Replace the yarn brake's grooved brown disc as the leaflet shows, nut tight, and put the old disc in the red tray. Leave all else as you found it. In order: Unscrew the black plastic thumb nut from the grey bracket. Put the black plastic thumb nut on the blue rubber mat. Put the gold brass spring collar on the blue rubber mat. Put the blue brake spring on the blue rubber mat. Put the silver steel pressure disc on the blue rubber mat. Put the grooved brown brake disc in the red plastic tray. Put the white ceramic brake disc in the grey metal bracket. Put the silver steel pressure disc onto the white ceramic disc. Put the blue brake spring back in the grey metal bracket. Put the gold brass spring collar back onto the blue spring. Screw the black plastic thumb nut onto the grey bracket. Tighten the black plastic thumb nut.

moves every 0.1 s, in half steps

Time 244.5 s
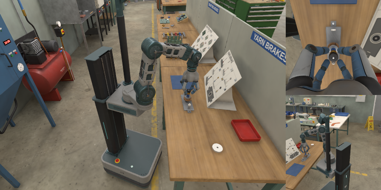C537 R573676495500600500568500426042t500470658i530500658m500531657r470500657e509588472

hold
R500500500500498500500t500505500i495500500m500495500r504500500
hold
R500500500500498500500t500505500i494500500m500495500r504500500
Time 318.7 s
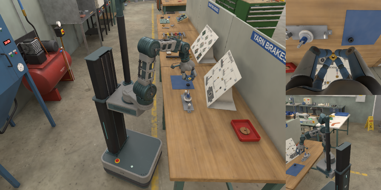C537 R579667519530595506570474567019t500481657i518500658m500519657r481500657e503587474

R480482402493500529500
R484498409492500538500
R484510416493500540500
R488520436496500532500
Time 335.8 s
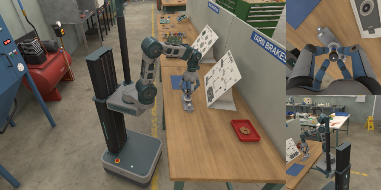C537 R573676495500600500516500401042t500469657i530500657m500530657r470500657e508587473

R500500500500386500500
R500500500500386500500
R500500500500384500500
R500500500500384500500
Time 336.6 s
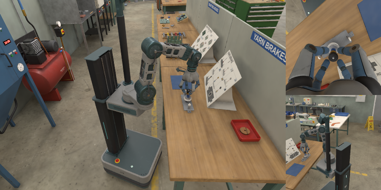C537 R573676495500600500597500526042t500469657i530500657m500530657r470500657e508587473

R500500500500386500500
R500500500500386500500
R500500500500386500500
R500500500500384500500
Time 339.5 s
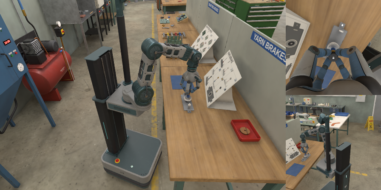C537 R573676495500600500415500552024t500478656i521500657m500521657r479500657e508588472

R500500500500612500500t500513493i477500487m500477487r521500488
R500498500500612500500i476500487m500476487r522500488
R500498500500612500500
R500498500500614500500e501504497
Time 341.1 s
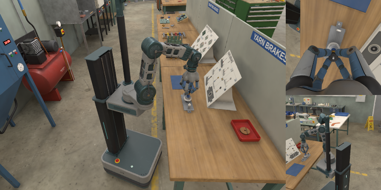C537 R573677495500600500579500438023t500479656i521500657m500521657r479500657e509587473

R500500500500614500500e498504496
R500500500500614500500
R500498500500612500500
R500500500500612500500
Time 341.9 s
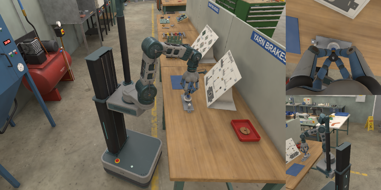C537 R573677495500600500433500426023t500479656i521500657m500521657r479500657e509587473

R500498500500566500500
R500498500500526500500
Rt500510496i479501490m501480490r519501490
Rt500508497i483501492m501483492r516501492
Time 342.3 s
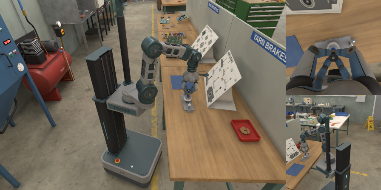C537 R573677495500600500414500449024t500478656i521500657m500521657r479500657e509587474

Ri483501492m501483492r516501492
Rt500504498i491500496m501491496r508500496
R500500500500498500500t500500499i499500500m500499500r501500500
R500500500500492500500t500498500i502500500m500502500r498500500
R500500500500486500500t500496500i504500500m500504500r496500500
R500500500500468500500t500493500i508500499m500508499r493500499
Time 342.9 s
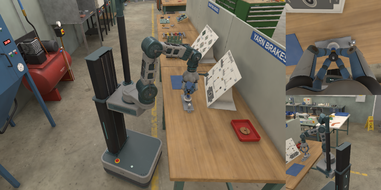C537 R573676495500600500417500444028t500476656i524500658m500524658r476500657e509587474

R500500500500442500500t500493501m500508500r493500500
R500500500500416500500t500496501i505500500m500505500
R500500500500398500500
R500500500500388500500
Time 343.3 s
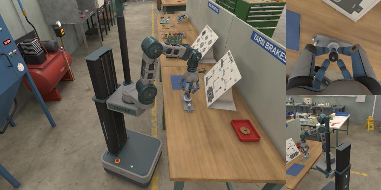C537 R573677495500600500459500409041t500470657i530500657m500530657r470500657e509587473

R500500500500384500500
R500500500502386499500
R500500500502386499500
R499500498500386500500
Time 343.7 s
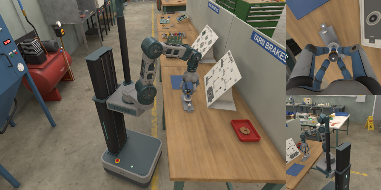C537 R573677495500600500539500408041t500470657i530500657m500530657r470500657e508587473

R500500500500384500500
R500500500500386500500
R500500500500386500500
R500500500500386500500
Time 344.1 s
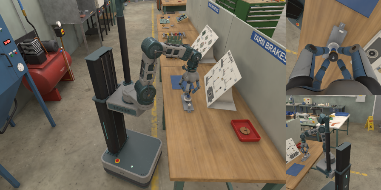C537 R573677495500600500594500467041t500470657i530500657m500530657r470500657e509587473

R500500500500386500500
R500500500500386500500
R500498500500384500500
R500498500500384500500
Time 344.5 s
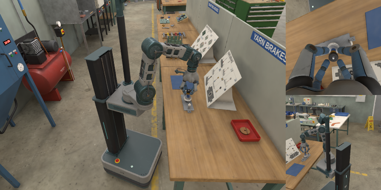C537 R573676495500600500588500548041t500470657i530500657m500530657r470500657e509588472

R500500500500386500500
R498502501500386500500
R500500500499386498500
R500500500499386498500
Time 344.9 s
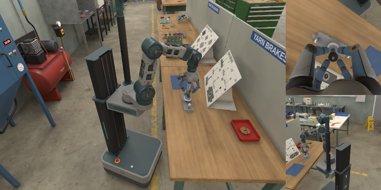C537 R573677495500600500524500597041t500470657i530500657m500530657r470500657e509588472

R500500500500386500500
R500500500500386500500
R500500500500386500500
R500498500500386500500
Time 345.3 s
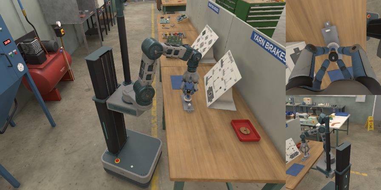C537 R573677495500600500445500583041t500470657i530500657m500530657r470500657e509588472

R500500500500386500500
R500500500499384498500
R500500500499384498500
R500498500500410500500
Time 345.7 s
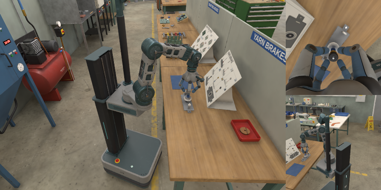C537 R573677495500600500401500515041t500470657i530500657m500530657r470500657e509588472

R500500500500456500500
R500500500500488500500
hold
R500500500
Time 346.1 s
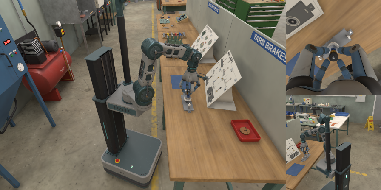C537 R573676495500600500400500494041t500470657i530500657m500530657r470500657e509588472

Rt500504500i495500500m500495500r504500500
R499500498500502500500
Rt500505500i495500500m500495500r504500500
R500500500500504500500t500505500i495500500m500495500r504500500
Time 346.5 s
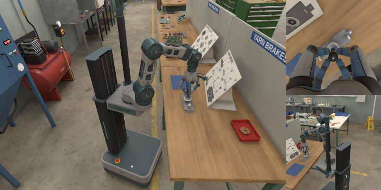C537 R573677495500600500400500496032t500474657i526500657m500525657r474500657e509588472

Ri495500500m500495500r504500500
R500500500500504500500t500505500i495500500m500495500r504500500
Rt500502500i495500500m500498500r504500500
R500500500500506500500t500499500i500500499m500500499r504500500
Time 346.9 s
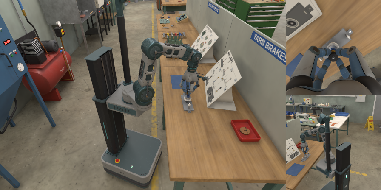C537 R573676495500600500400500498026t500477658i522500658m500523658r477500658e509588472

R498500501500514500500t500506498i491500496m500490496r508500497
R498500501500550500500t500512494i482500491m500481491r516500492e498504496
R500500500500588500500t500515493i478500489m500478489r519500489
R500500500500610500500t500512494i481500490m500482491r516500491
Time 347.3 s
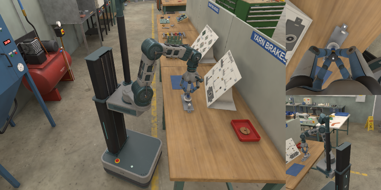C537 R573677495500600500409500541023t500479657i521500657m500521657r479500657e509589472

R500500500500614500500t500513493i480500489m500480489r518500490
R500498500500612500500t500514493i477500488m500477488r520500489
R500498500500612500500t500515492i476500487m500476487r522500488
R500498500500614500500
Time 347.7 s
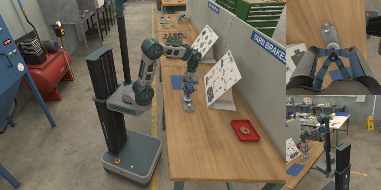C537 R573677495500600500468500595023t500479657i521500657m500521657r479500657e509588472

R500498500500614500500
R500498500500612500500
R500498500500612500500
R500498500500612500500
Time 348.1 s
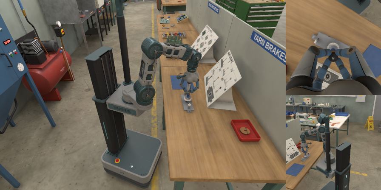C537 R573677495500600500547500588023t500479657i521500657m500521657r479500657e509588472

R500498500500612500500e500504496
R500498500500614500500
R500498500500614500500
R500500500501612502500
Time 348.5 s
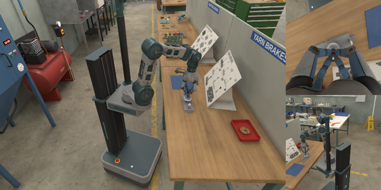C537 R573677495500600500597500526023t500479657i521500657m500521657r479500657e509588472

R500498500500612500500
R500498500500612500500
R500500500500612500500
R500498500500614500500
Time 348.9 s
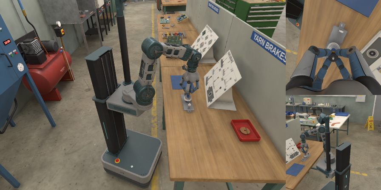C537 R573677495500600500585500448023t500479657i521500657m500521657r479500657e509588472

R500498500500614500500
R500500500500612500500
R498498501500612500500
R498498501500612500500
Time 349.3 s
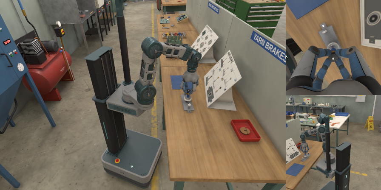C537 R573677495500600500520500402023t500479656i521500657m500521657r479500657e509587473

R500500500500612500500
R500500500500612500500
R498498501500614500500e498502496
R500498500500614500500
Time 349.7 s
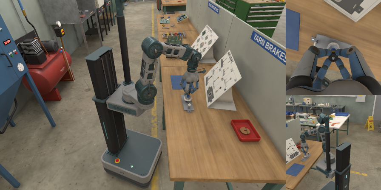C537 R573677495500600500442500418023t500479656i521500657m500521657r479500657e509587473

R498500501502604499500
R500500500500566500500
R500498500500526500500
hold
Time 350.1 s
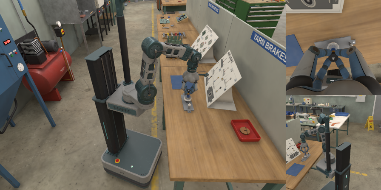C537 R573677495500600500415500447023t500479656i521500657m500521657r479500657e509587473

hold
Rt500511495i482500491m501482491r517500492
R500498500500496500500t500504498i494500497m500494497r506500497
R500498500500490500500t500499500i501500500m500501500r499500500
R500500500500480500500t500497500i503500500m500503500r497500500
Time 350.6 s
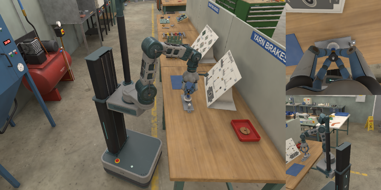C537 R573677495500600500417500444025t500478657i522500657m500522657r478500657e509587473

R500500500500454500500t500495500i505500500m500505500r495500500
R500500500500428500500t500492500i508500500m500508500r492500500
R500500500502406499500t500494500r494500500
R500500500502392499500t500497501i504500500m500504500
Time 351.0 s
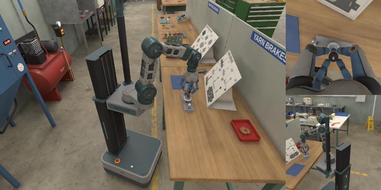C537 R573677495500600500451500413039t500470657i529500658m500529657r471500657e509587473

R500500500500386500500
R500500500500386500500
R500500500500386500500
R499500498500386500500
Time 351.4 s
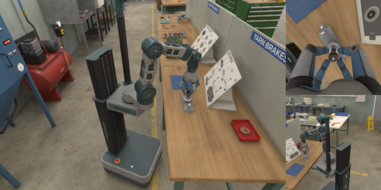C537 R573677495500600500531500405041t500470658i530500657m500530657r470500657e509587473

R498500501500386500500
R500500500500386500500
R500498500500386500500
R500500500500386500500
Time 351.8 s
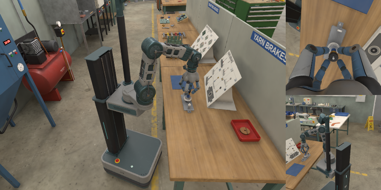C537 R573677495500600500591500459041t500470658i530500657m500530657r470500657e509588472

R500500500500386500500
R500500500500386500500
R500500500500386500500
R500500500500386500500
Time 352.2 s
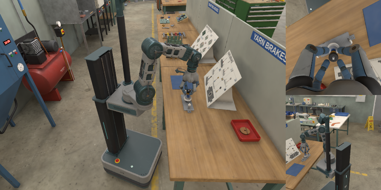C537 R573677495500600500592500539041t500470658i530500657m500530657r470500657e509588472

R500500500500386500500
R500500500500386500500
R500500500499386498500
R500500500499386498500
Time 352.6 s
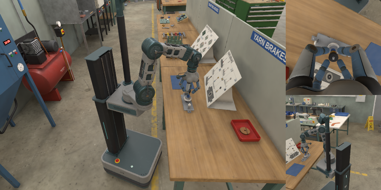C537 R573677495500600500533500594041t500470658i530500657m500530657r470500657e509588472

R500500500500386500500
R500500500500386500500
R500500500500386500500
R500498500500386500500
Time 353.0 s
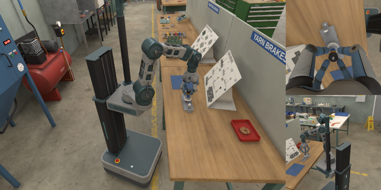C537 R573677495500600500453500588041t500470658i530500657m500530657r470500657e509588472

R500498500500386500500
R500500500499386498500
R498500501499386498500
R500500500500394500500
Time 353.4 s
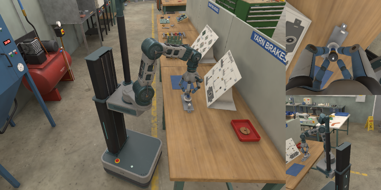C537 R573677495500600500403500525041t500470658i530500657m500530657r470500657e509588472

R500500500500432500500
R500500500500474500500
hold
hold
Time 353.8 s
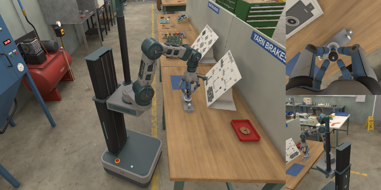C537 R573677495500600500400500495041t500470658i530500657m500530657r470500657e509588472

hold
Rt500506500i495500500m500495500r504500501
R502500499500502500500
Rt500506500i495500500m500495500r504500500
R500500500500504500500t500506500i495500500m500495500r505500500
